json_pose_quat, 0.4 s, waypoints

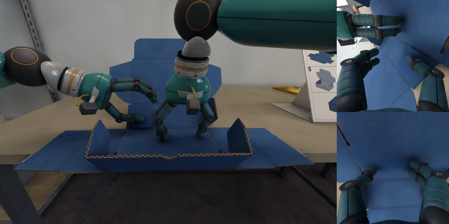R 488 -34 801, 21 4 -98, -5 100 3, 71, tips 0 -45 146, 12 44 147, -12 42 146. L 531 63 849, 28 -85 -45, 18 51 -84, 60, tips 0 39 145, 12 -38 147, -12 -38 147. Base. Head 0 22. Camera 191 0 973, 93 0 -37, 0 -100 0
{"right": {"position": [0.488, -0.034, 0.801], "rotation": [0.106, -0.022, 0.994, 0.020], "gripper": 0.071, "thumb": [0.000, -0.045, 0.146], "index": [0.012, 0.044, 0.147], "middle": [-0.012, 0.042, 0.146]}, "left": {"position": [0.531, 0.063, 0.849], "rotation": [0.168, 0.009, 0.852, -0.496], "gripper": 0.060, "thumb": [0.000, 0.039, 0.145], "index": [0.012, -0.038, 0.147], "middle": [-0.012, -0.038, 0.147]}, "base": [0.000, 0.000, 0.000], "head": [-0.001, 0.384]}

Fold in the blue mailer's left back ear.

{"right": {"position": [0.488, -0.037, 0.790], "rotation": [0.103, -0.023, 0.994, 0.026], "gripper": 0.072, "thumb": [0.000, -0.047, 0.146], "index": [0.012, 0.043, 0.147], "middle": [-0.012, 0.043, 0.146]}, "left": {"position": [0.506, 0.122, 0.872], "rotation": [0.112, -0.009, 0.852, -0.511], "gripper": 0.061, "thumb": [0.000, 0.041, 0.145]}}
